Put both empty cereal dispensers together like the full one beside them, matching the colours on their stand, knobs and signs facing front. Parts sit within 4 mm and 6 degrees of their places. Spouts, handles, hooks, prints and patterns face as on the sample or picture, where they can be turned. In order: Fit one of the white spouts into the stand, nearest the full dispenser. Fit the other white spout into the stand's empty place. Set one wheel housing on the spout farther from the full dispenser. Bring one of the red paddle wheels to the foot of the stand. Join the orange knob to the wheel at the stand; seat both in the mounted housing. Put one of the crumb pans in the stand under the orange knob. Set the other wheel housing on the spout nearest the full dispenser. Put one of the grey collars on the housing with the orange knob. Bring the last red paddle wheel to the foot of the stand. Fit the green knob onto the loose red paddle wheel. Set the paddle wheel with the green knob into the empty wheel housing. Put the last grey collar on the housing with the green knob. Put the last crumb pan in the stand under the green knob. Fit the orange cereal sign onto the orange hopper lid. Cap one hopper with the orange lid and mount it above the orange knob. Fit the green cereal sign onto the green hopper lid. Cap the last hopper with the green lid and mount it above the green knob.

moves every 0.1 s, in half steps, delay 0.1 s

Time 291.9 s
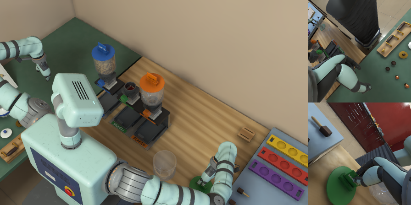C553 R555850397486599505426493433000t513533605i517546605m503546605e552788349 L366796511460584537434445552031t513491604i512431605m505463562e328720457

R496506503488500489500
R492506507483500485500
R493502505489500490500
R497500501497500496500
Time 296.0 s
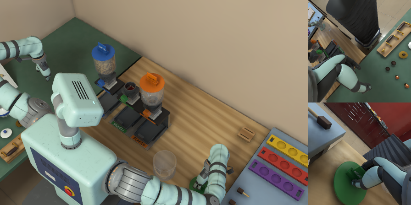C553 R554861398500600500423500437014t513527605i518553605m503553605e548795351 L366796511460584537434445552031t513491604i512431605m505463562e328720457

Rm500493498
hold
hold
Ri500490496 E508506
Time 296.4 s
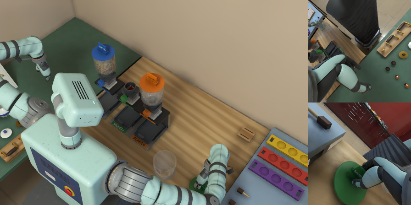C553 R554861398500600500423500437013t513527605i517553605m503553606e548795351 L366796511460584537434445552031t513491604i512431605m505463562e328720457

E531523
E564548
E595571
E615587
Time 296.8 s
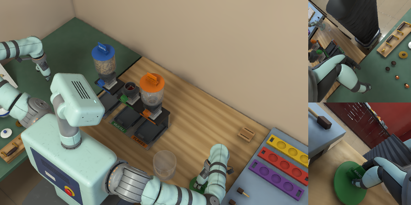C553 R554861398500600500423500437013t513527605i517553605m503553606e548795351 L366796511460584537434445552031t513491604i512431605m505463562e328720457

E620590
E607581
E579560
hold
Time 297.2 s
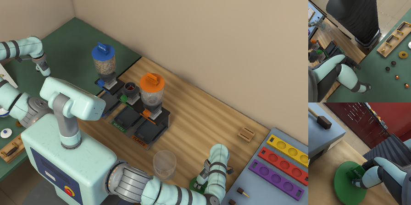C553 R554861398500600500423500437013t513527605i517553605m503553606e548795351 L366796511460584537434445552031t513491604i512431605m505463562e328720457

hold
hold
hold
hold
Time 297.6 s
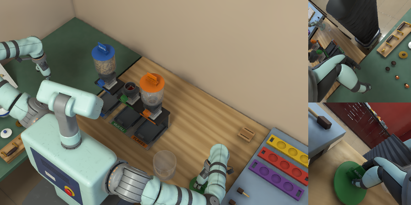C553 R554861398500600500423500437013t513527605i517553605m503553606e548795351 L366796511460584537434445552031t513491604i512431605m505463562e328720457

hold
hold
R499468498500504500500
R499436498500510500500
R492412503500522500500
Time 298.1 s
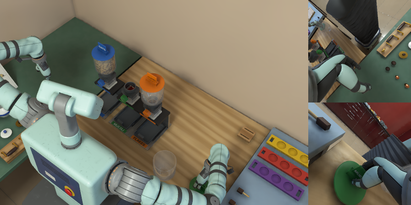C553 R554856398500600500421500439013t513527605i517553605m503553606e551791349 L366796511460584537434445552031t513491604i512431605m505463562e328720457

R486396507501532502500e521440476
R474388515501536502500e517442477
R461388522499538503500e516438480
R442398528499542503500
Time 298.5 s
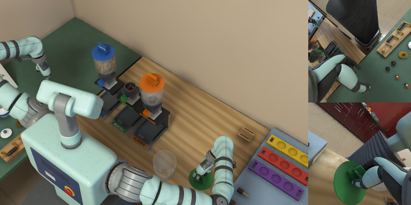C553 R550834401500600500409500459013t513527605i517553605m503553606e555777344 L366796511460584537434445552031t513491604i512431605m505463562e328720457

R426410536499542503500
R412432539501540504500
R401452538501540504500
R404470533501538504500
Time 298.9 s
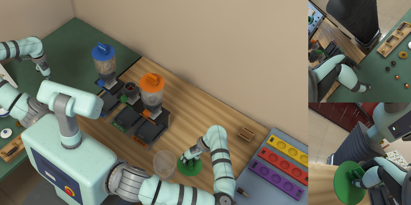C553 R533817409500600500401500489013t513527605i517553605m503552606e556772343 L366796511460584537434445552031t513491604i512431605m505463562e328720457

R412482528501534504500t500518494m500494497
R427490521501528502500
R444494515501520502500
R467496507501510504500
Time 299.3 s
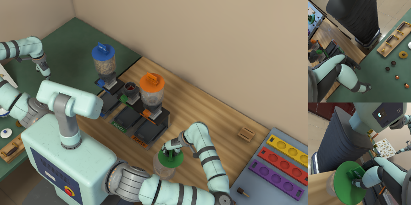C553 R515814415499600500401499512013t512527605i517553605m503553605e556774345 L366796511460584537434445552031t513491604i512431605m505463562e328720457

hold
hold
hold
R497508497503502497500
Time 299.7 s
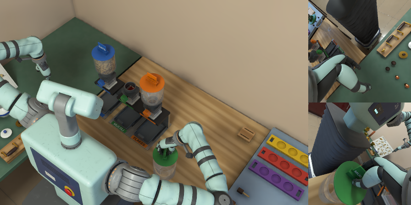C553 R512814415498600500401498515013t512527605i517553605m503553605e556775345 L366796511460584537434445552031t513491604i512431605m505463562e328720457

R496520495504502494500
R496526495
R499526496
R499522498
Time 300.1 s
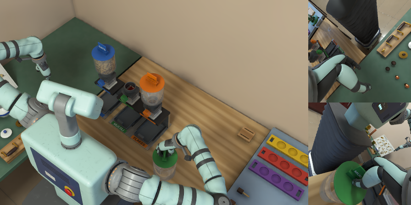C553 R512820415500600502401500516013t512527605i517553605m503553605e555778344 L366796511460584537434445552031t513491604i512431605m505463562e328720457

R499518498
R499514498
R499508498
R499508498
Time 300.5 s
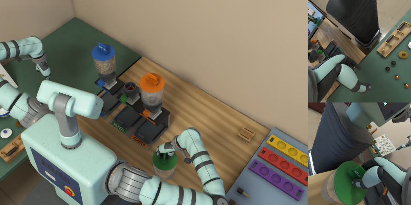C553 R512824415500600502401500516013t512527605i517553605m503553605e554781344 L366796511460584537434445552031t513491604i512431605m505463562e328720457

R499508498
R499504498
hold
hold
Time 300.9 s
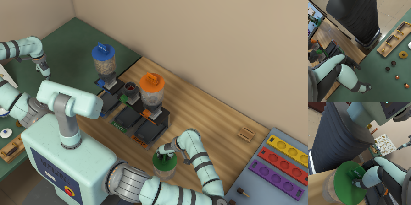C553 R512825415500600502401500516013t512527605i517553605m503553605e553782344 L366796511460584537434445552031t513491604i512431605m505463562e328720457

hold
R501502497
R501508497e496514499
R499512498t502517494
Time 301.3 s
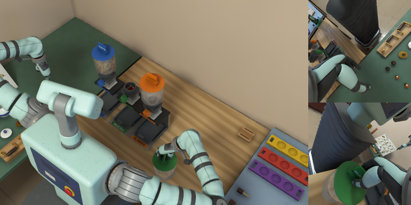C553 R512826415500600502401500516013t512527605i517553605m503553605e553783343 L366796511460584537434445552031t513491604i512431605m505463562e328720457

R499514498
R502516499
R502520499
R501520497
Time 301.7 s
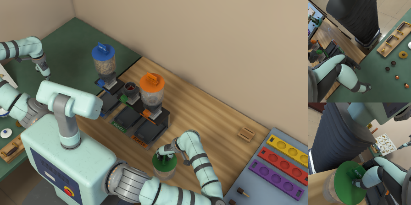C553 R512827415501600502401500516013t513527605i517553605m503553605e553784343 L366796511460584537434445552031t513491604i512431605m505463562e328720457

R501518497500500500500
R503498501
hold
hold
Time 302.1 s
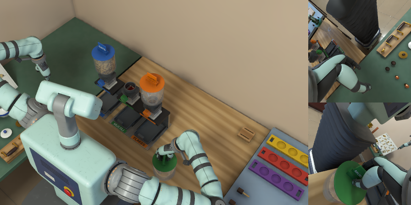C553 R512827416501600502401501516013t513527605i517552605m503553605e553783344 L366796511460584537434445552031t513491604i512431605m505463562e328720457

hold
hold
hold
R501500497
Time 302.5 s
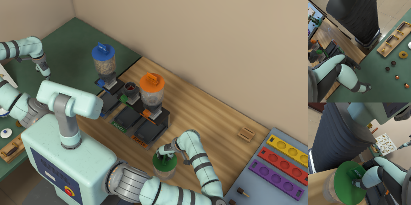C553 R512827415501600502401501516013t513527605i517552605m503553605e553783344 L366796511460584537434445552031t513491604i512431605m505463562e328720457

R501498497
R502490499
R500484500
R500478500
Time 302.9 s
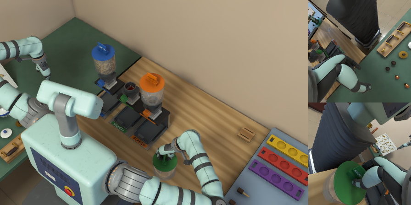C553 R512826415501600502401501516013t513527605i517552605m503553605e553782344 L366796511460584537434445552031t513491604i512431605m505463562e328720457

R499474498
R499474496
R499476498
hold
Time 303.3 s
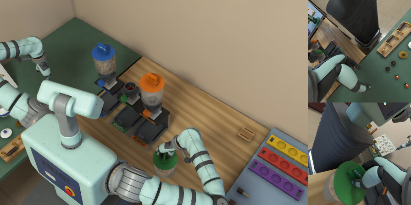C553 R512821415501600502401501516013t513527605i517553605m503553605e554779344 L366796511460584537434445552031t513491604i512431605m505463562e328720457

hold
hold
hold
hold
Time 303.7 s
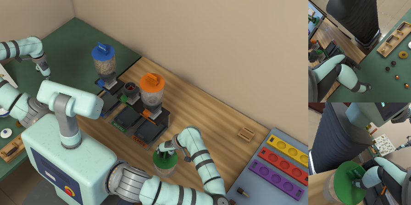C553 R512821416501600502401501516013t513527605i517553605m503553605e554779344 L366796511460584537434445552031t513491604i512431605m505463562e328720457

R499496496
hold
hold
R486478515500512500500
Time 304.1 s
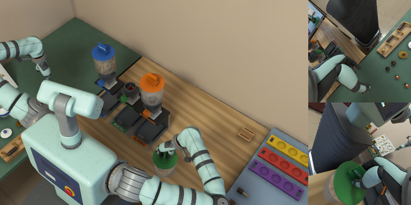C553 R512821415501600502401501516013t513527605i517553605m503553605e554779344 L366796511460584537434445552031t513491604i512431605m505463562e328720457

R472460531500526500500
R457446540500536500500
R444436547501544502500
R432430549501548502500
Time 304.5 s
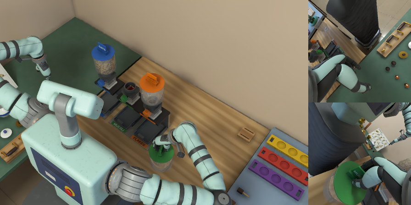C553 R503810424501600501409501541013t513527605i517553605m503553605e556776352 L366796511460584537434445552031t513491604i512431605m505463562e328720457

R426428549501550502500e506480580
R424428549503552501500e501472595
R424428549503554501500e495456608
R427428553501554502500e484440620
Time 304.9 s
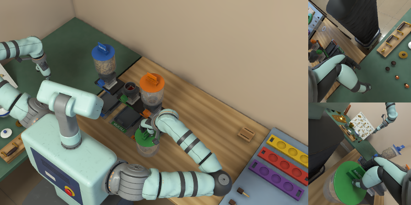C553 R489797434502600501428501570013t513527605i517553605m503553605e557769373 L366796511460584537434445552031t513491604i512431605m505463562e328720457

R430428556501552502500e472424622
R434426561502552499500e455410621
R440426565502554499500
R448426571503554501500
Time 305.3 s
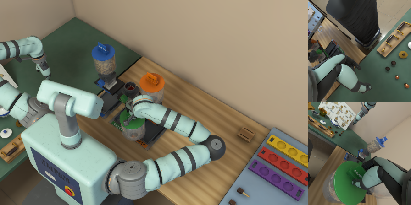C553 R474782448502600500462501592013t513527605i517553605m503553605e547749400 L366796511460584537434445552031t513491604i512431605m505463562e328720457

R456426576503552501500
R469430583503552501500
R481434587502552499500
R494438593502552499500
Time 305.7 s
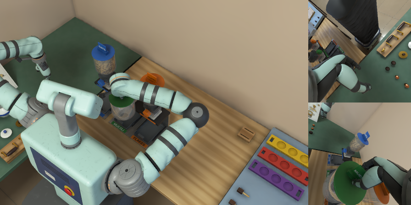C553 R465766469502600499506501600013t513527605i517553605m503553605e530728413 L366796511460584537434445552031t513491604i512431605m505463562e328720457

R504442598504554499500e422454537
R517452600504554499500t500517494i500490497
R526466599502552499500
R529484590502546499500
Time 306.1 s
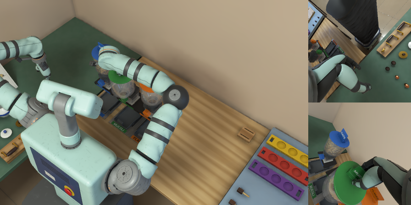C553 R467757488501600498541501591013t513527605i518553605m503553605e513720421 L366796511460584537434445552031t513491604i512431605m505463562e328720457

R526500576504540499500
R516524547504526499500
R507540519504512499500
R503538503
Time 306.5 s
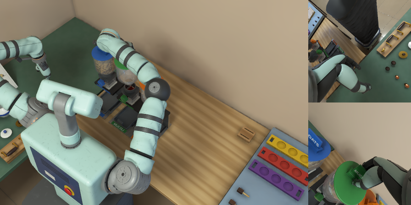C553 R470760503501600499562500578013t512527605i518553605m503553605e503723427 L366796511460584537434445552031t513491604i512431605m505463562e328720456

R503528497
R501512496
R501500496
hold
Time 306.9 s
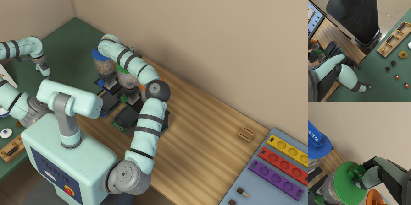C553 R471766503502600500563499578013t512527605i518553605m503553605e504725427 L366796511460584537434445552031t513491604i512431605m505463562e328720456

hold
hold
hold
R502494495
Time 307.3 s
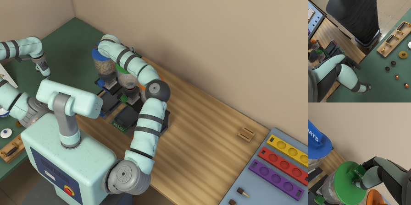C553 R471766503502600500563499578013t512527605i518553605m503553605e504726427 L366796511460584537434445552031t513491604i512431605m505463562e328720456

hold
hold
R501494496t502517494
hold
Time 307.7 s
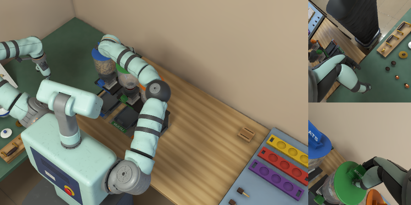C553 R471766503502600500563499578013t512527605i518553605m503553605e504725427 L366796511460584537434445552031t513491604i512431605m505463562e328720456

hold
R502500495502502499500
R502504495
R501504496
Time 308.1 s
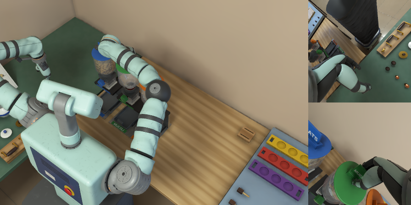C553 R471766503502600500563498577013t512527605i518553605m503553605e505726427 L366796511460584537434445552031t513491604i512431605m505463562e328720456

R501504496
R501506496
R501504496
hold
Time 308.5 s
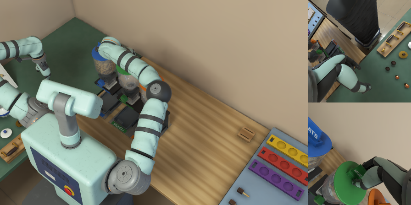C553 R471769503502600500563498577013t512527605i518553605m503553605e505727427 L366796511460584537434445552031t513491604i512431605m505463562e328720456

R501496496
hold
hold
R501506497
R499516498t502513496i499492498m501495498
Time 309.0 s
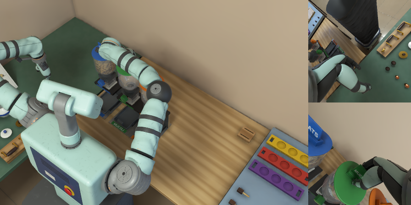C553 R471770503502600500563499577013t512527605i518553605m503553605e505727427 L366796511460584537434445552031t513491604i512431605m505463562e328720456

R499510496t500504499i500497499m500498499
Rt500499500i500501500m500501500
Rt500499500i500501500
Rt500498500i500502500m500502500
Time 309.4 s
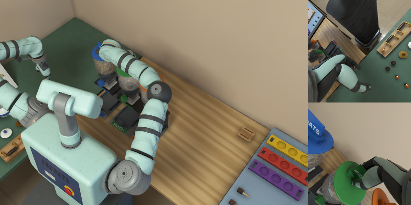C553 R471772503502600500563498577017t513525605i518554605m503554605e505728428 L366796511460584537434445552031t513491604i512431605m505463562e328720456

Rt500498500i500502500m500502500
Rt500494500i500505500m500505500
Rt500495500
Rm500502500
Ri499500500
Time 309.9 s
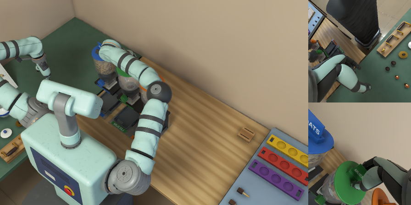C553 R471772503502600500563498577027t513520605i518559605m503559605e505728428 L366796511460584537434445552031t513491604i512431605m505463562e328720457

R501494497i500499500
R501484497
R501470496
R501462496
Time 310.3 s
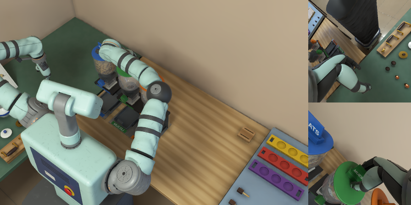C553 R471770503502600500563499577027t512520605i518558605m503559605e505727427 L366796511460584537434445552031t513491604i512431605m505463562e328720457

R501460496
R501474496
hold
hold
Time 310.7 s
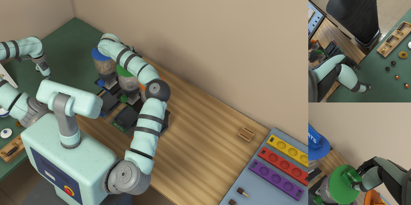C553 R471764503502600500563498577027t512520605i518558605m503559605e504724427 L366796511460584537434445552031t513491604i512431605m505463562e328720457

hold
hold
R497496491
R494496487
R494496487
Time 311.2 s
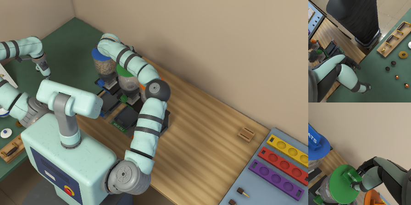C553 R471764502502600500563498577027t512520605i518558605m503559605e504724426 L366796511460584537434445552031t513491604i512431605m505463562e328720457

R496496489
R497498492
hold
hold
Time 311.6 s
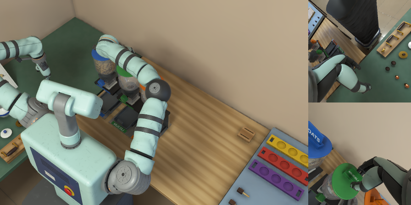C553 R470764501502600500563498577027t512520605i518558605m503559605e504723426 L366796511460584537434445552031t513491604i512431605m505463562e328720457

hold
R504492501
R508486506
R508480506
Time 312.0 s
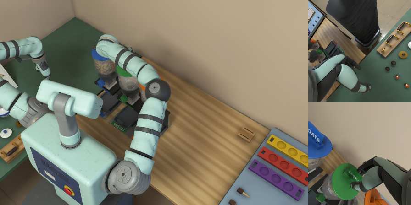C553 R470763502502600500563499577027t512520605i518558605m503559605e504723426 L366796511460584537434445552031t513491604i512431605m505463562e328720457

R506472500
R499464479
R491458456
R483462432
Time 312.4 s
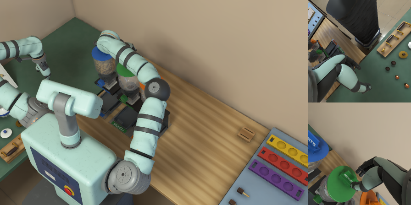C553 R471757500502600500563498577027t512520605i518558605m503559605e505718424 L366796511460584537434445552031t513491604i512431605m505463562e328720456

R478468417
R478478417
R480486424e512468473
R482492436e509476478
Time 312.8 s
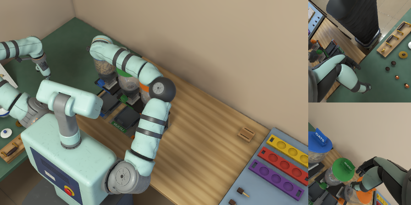C553 R465751481502600501563498577027t512520605i518558605m503559605e509709416 L366796511460584537434445552031t513491604i512431605m505463562e328720457

R485496450e505482484
R492496471
R498496488
hold
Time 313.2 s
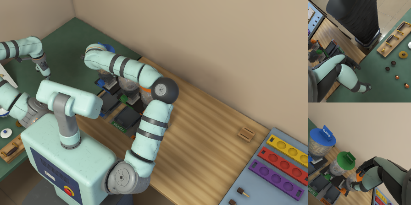C553 R463751475502600501563498577027t512520605i518558605m503559605e510706413 L366796511460584537434445552031t513491604i512431605m505463562e328720457

hold
hold
hold
R499498496
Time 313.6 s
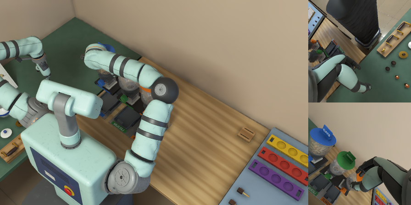C553 R463751475502600500563498577027t512520605i518558605m503559605e510706413 L366796511460584537434445552031t513491604i512431605m505463562e328720457

hold
hold
hold
hold
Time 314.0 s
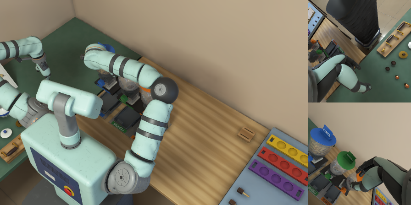C553 R463751475502600500563498577027t512520605i518558605m503559605e509706414 L366796511460584537434445552031t513491604i512431605m505463562e328720457

hold
L525498487497500497500t500497500i500503500
L551502476494500494500t500491500i500508500
L567512468493500492500t500488500i500512500
